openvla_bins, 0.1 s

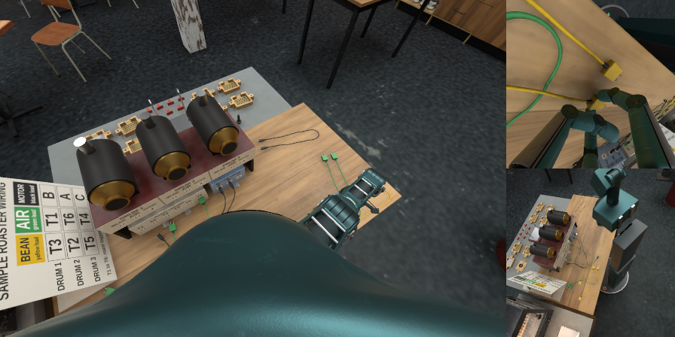R 326 174 855, -44 62 65, -78 10 -62, 30, tips 0 29 107, 18 10 151, -18 10 151. Base. Head -3 60. Camera 852, 0 -50 -87

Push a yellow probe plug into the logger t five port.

125 122 121 127 133 144 27 128 128 128 128 128 128 128 128 128 128 128 128 128 128
